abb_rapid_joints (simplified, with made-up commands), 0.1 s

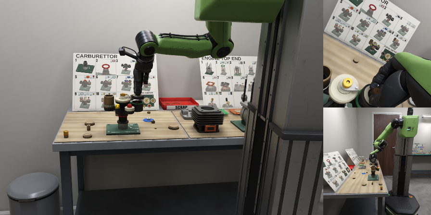R joints -26 43 129 -104 107, 288 -403 161, 7 -2 -100, 5 -100 2, 9, tips 15 34 125, 24 58 126, 6 59 125, -10 43 56. Torso joints 813. Base. Camera 220 719 414, -2 -96 -27, -100 1 4
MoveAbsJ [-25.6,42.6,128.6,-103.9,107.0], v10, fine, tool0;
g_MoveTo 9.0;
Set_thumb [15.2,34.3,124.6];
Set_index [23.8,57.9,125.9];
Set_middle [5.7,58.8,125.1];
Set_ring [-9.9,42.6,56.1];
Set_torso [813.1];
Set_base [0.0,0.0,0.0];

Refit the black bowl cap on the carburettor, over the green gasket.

MoveAbsJ [-25.8,42.0,126.9,-101.4,105.4], v100, fine, tool0;
g_MoveTo 0.0;
Set_thumb [15.8,43.4,122.2];
Set_index [23.1,52.1,124.0];
Set_middle [5.7,55.5,123.8];
Set_ring [-9.9,42.1,56.2];
